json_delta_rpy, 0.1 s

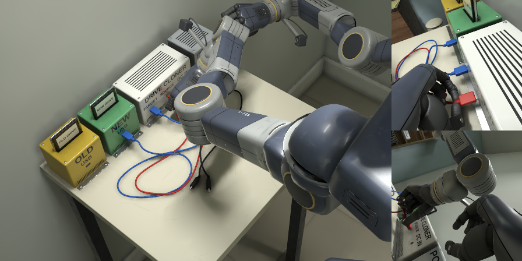R 633 -9 128, 38 81 -45, -38 58 72, 11, tips 15 29 125, 15 65 125, 6 44 74, -10 41 66, -21 39 60. L 609 146 28, 35 9 -93, 29 -96 2, 0, tips 16 -37 106, 20 -53 108, 6 -45 63, -10 -43 56, -22 -42 51. Base. Camera -226 610 1112, 53 -32 -78, -59 -80 -7

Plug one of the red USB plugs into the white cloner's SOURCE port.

{"right": {"position": {"x": -0.4, "y": 0.0, "z": 0.2}}, "left": {"position": {"x": 1.8, "y": 0.6, "z": 0.3}, "ring": {"ring_x": -0.9, "ring_y": -0.8, "ring_z": -0.9}}}
